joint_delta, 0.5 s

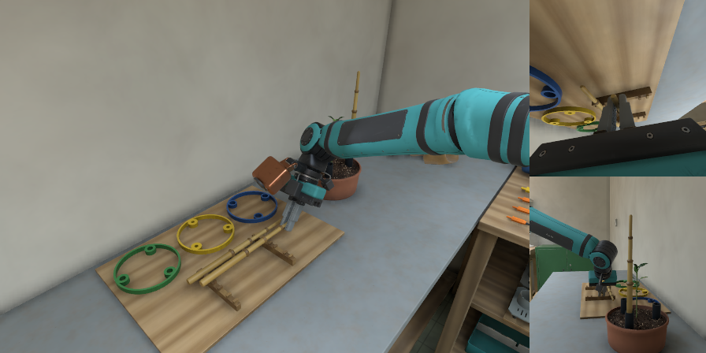R joints 38 11 104 34 77 -116, 645 -298 59, 22 52 -83, -92 39 0, 7. Base. Camera 433 347 590, 33 -80 -50, -93 -37 -3

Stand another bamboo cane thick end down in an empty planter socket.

R486500359313558599493
